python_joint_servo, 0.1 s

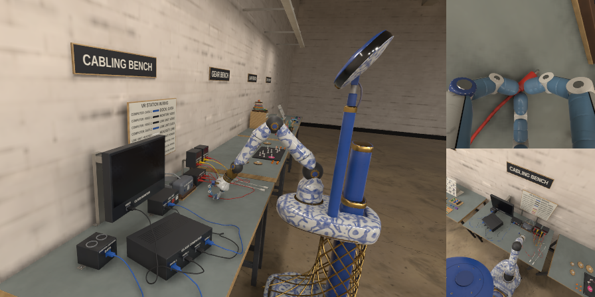R joints -15 38 -6 114 39 -5 31, 612 72 7, 54 0 -84, 42 -87 27, 9, tips 0 -11 133, 12 7 133, -11 6 133. Torso joints 529. Base. Camera 96 1527 702, 30 -92 -24, -95 -32 6
arm.servo_j([-0.255, 0.658, -0.098, 1.982, 0.686, -0.079, 0.547])
arm.gripper.move(0.009)
arm.move_thumb(0.000, -0.011, 0.133)
arm.move_index(0.012, 0.007, 0.133)
arm.move_middle(-0.011, 0.006, 0.133)
torso.move(0.529)
base.move(0.000, 0.000, 0.000)

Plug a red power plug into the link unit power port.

arm.servo_j([-0.255, 0.661, -0.097, 1.983, 0.686, -0.082, 0.547])
arm.gripper.move(0.004)
arm.move_thumb(0.000, -0.009, 0.133)
arm.move_index(0.011, 0.007, 0.133)
arm.move_middle(-0.006, 0.003, 0.133)
